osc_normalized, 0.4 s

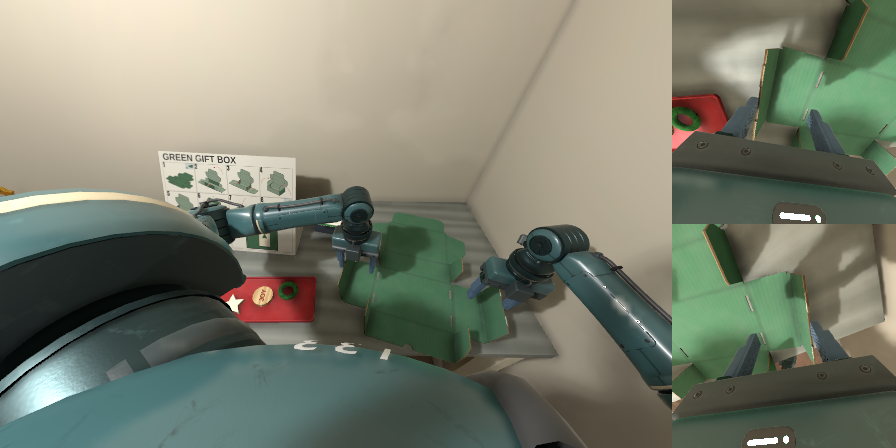R 513 -103 861, -2 6 -100, 31 -95 -6, 71. L 409 205 860, 3 -6 -100, 33 -94 7, 70. Base. Head 36 45. Camera 93 47 1365, 57 41 -71, 59 -81 0

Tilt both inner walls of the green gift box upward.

[-0.017, 0.049, 0.035, 0.000, 0.000, 0.000, -0.28, 0.015, -0.047, 0.033, 0.000, 0.000, 0.000, -0.27, 0.000, 0.000, 0.000, 0.000, 0.000]
